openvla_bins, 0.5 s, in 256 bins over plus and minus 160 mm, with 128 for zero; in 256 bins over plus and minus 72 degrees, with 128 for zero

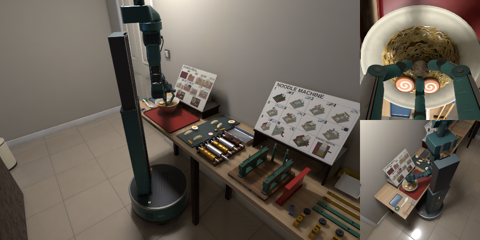R -104 -156 1750, 5 86 51, -96 19 -23, 35, tips 0 -26 152, 22 13 153, -22 13 152. Base. Camera 836, -5 -86 -50

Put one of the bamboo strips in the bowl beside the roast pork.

186 130 75 128 148 140 60 128 128 128 128 128 128 128 128 128 128 128 128
